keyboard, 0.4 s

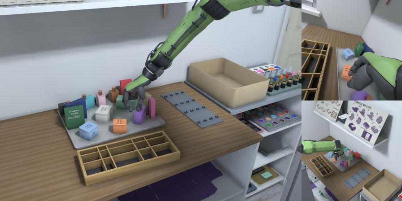R -52 553 943, 2 98 -20, -100 4 6, 12, tips 13 34 124, 21 61 125, 4 61 125, -10 40 66. Base. Camera 662, 1 48 88, 100 -2 0

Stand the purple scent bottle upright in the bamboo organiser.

> r1 s1 x1 B 7 0 -7.1
